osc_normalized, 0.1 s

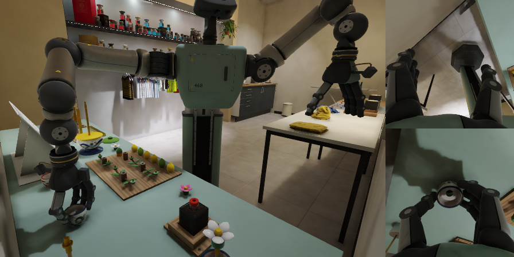R 507 -437 41, -2 0 -100, -98 21 2, 48, tips 0 -33 145, 23 23 145, 0 32 147, -23 25 146. L 433 331 305, 0 0 -100, 0 -100 0, 126, tips 0 76 145, 23 -74 147, 0 -74 147, -23 -74 147. Base. Camera 997 -157 412, -96 9 -27, 9 100 2

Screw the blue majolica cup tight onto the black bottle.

[0.000, 0.000, 0.000, 0.000, 0.000, 0.000, 0.48, 0.000, 0.000, 0.000, 0.000, 0.000, 0.000, 0.000, -0.006, 0.001, 0.000, 0.000, 0.000, 0.000, 0.000, 0.000, 0.000, 0.000, 0.000, -1.00, 0.000, 0.000, 0.000, 0.000, 0.000, 0.000, 0.000, 0.000, 0.000, 0.000, 0.000, 0.000, 0.000, 0.000, 0.000]
